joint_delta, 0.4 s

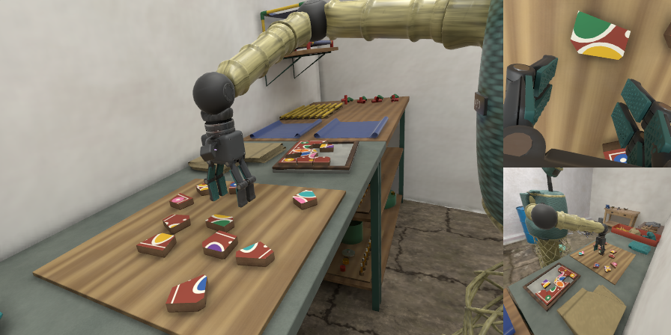R joints 102 28 69 110 95 73 3, 661 1 68, 0 -1 -100, 97 -25 0, 73. Torso joints 609. Base. Camera 328 579 344, 41 -86 -31, -91 -38 -13

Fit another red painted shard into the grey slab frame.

R488455503464501487527499 B500500500
